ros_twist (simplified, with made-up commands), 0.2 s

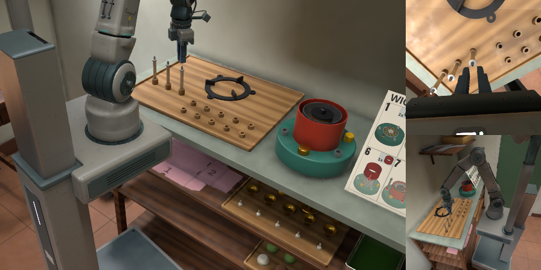R 454 147 160, 1 0 -100, -36 -93 -1, 14. Base. Camera -450 -823 786, 59 55 -59, 71 -71 4

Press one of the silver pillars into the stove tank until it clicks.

twist: {linear: {x: 0.012, y: 0.005, z: -0.094}, angular: {x: -0.04, y: 0.01, z: 0.04}}
gripper: {position: 0.014}
cmd_vel: {linear: {x: 0.000, y: 0.000}, angular: {z: 0.00}}
